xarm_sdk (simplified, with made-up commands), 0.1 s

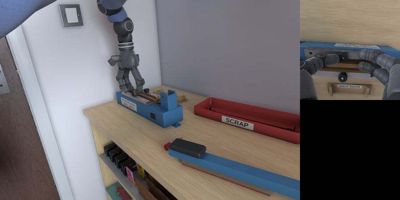R 687 117 85, 0 0 -100, 6 100 0, 44, tips 0 -36 159, 15 30 160, -15 31 160. Camera 263 -569 339, 56 75 -35, 78 -62 -10
arm.set_servo_cartesian([687.5, 117.3, 84.8, -179.7, -0.1, 176.8])
arm.set_gripper_position(243)
arm.move_thumb(0.0, -35.7, 159.1)
arm.move_index(15.2, 30.1, 159.8)
arm.move_middle(-15.2, 30.6, 160.2)

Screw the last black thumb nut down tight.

arm.set_servo_cartesian([675.0, 128.5, 84.0, -179.9, -0.1, 176.8])
arm.set_gripper_position(222)
arm.move_thumb(0.0, -32.2, 158.5)
arm.move_index(15.2, 30.2, 159.7)
arm.move_middle(-15.2, 31.0, 160.0)
